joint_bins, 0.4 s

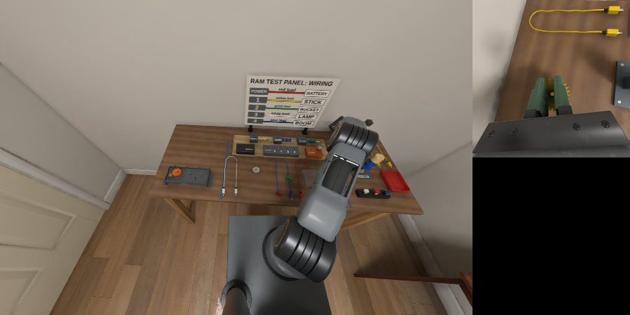R joints 32 63 63 -66 33 -86, 592 -446 80, 19 -71 -68, -97 -25 0, 13. Torso joints 467. Base. Camera 12 167 724, 58 0 -82, 1 -100 0

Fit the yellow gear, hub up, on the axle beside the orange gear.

111 78 193 108 124 156 0 128 128 128 128
